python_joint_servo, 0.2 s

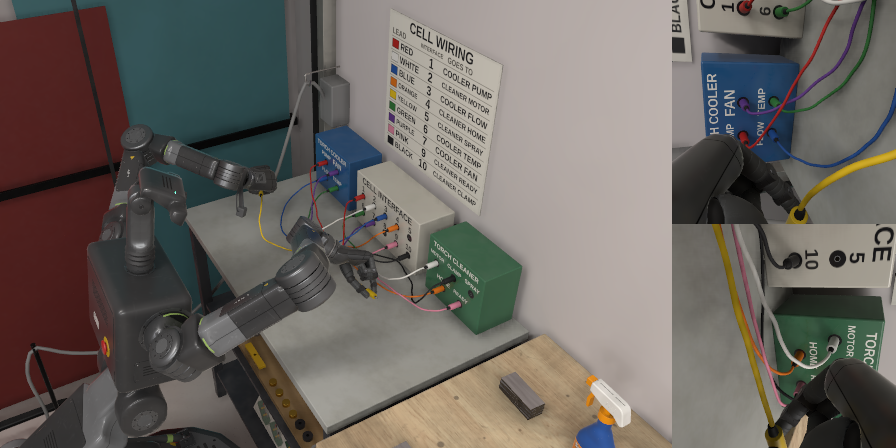R joints 138 23 -121 105 68 -88 53, 561 -188 94, 9 -72 -69, 99 16 -3, 1, tips 15 37 124, 16 61 126, 7 44 65, -10 41 57, -21 41 52. L joints 141 58 -116 125 57 -89 34, 505 336 116, 16 69 -71, -97 24 1, 2, tips 16 -33 124, 20 -56 126, 7 -43 64, -10 -41 57, -22 -41 52. Torso joints 172. Base. Camera -131 -1243 1215, 40 70 -59, 87 -49 0
right.servo_j([2.406, 0.395, -2.119, 1.839, 1.184, -1.540, 0.920])
right.gripper.move(0.001)
right.move_thumb(0.015, 0.037, 0.124)
right.move_index(0.016, 0.061, 0.126)
right.move_middle(0.007, 0.044, 0.065)
right.move_ring(-0.010, 0.041, 0.057)
right.move_little(-0.021, 0.041, 0.052)
left.servo_j([2.462, 1.013, -2.025, 2.175, 0.994, -1.548, 0.591])
left.gripper.move(0.002)
left.move_thumb(0.016, -0.033, 0.124)
left.move_index(0.020, -0.056, 0.126)
left.move_middle(0.007, -0.043, 0.064)
left.move_ring(-0.010, -0.041, 0.057)
left.move_little(-0.022, -0.041, 0.052)
torso.move(0.172)
base.move(0.000, 0.000, 0.000)

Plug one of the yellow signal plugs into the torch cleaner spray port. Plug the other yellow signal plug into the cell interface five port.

right.servo_j([2.448, 0.494, -2.114, 1.871, 1.138, -1.416, 0.744])
right.gripper.move(0.000)
right.move_thumb(0.017, 0.050, 0.119)
right.move_index(0.018, 0.046, 0.120)
right.move_middle(0.007, 0.044, 0.063)
right.move_little(-0.021, 0.041, 0.051)
left.servo_j([2.441, 0.905, -1.988, 2.115, 1.022, -1.437, 0.549])
left.gripper.move(0.000)
left.move_thumb(0.020, -0.060, 0.113)
left.move_index(0.021, -0.031, 0.113)
left.move_middle(0.007, -0.044, 0.063)
left.move_ring(-0.010, -0.042, 0.056)
left.move_little(-0.021, -0.041, 0.051)
